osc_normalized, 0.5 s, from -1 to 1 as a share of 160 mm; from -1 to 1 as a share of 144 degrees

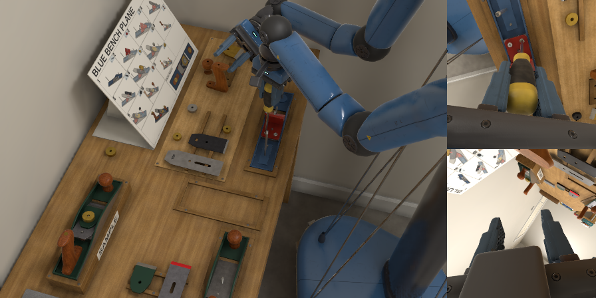R 518 -303 170, 64 73 -25, -66 35 -66, 50. L 392 -169 176, 0 0 -100, 77 -63 0, 30. Base. Camera 455 839 1269, 4 -60 -80, -100 -6 0

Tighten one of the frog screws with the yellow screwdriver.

[0.000, 0.000, 0.000, 0.000, 0.000, 0.000, -0.05, 0.000, 0.002, 0.000, 0.000, 0.000, -0.151, 0.98, 0.000, 0.000, 0.000]
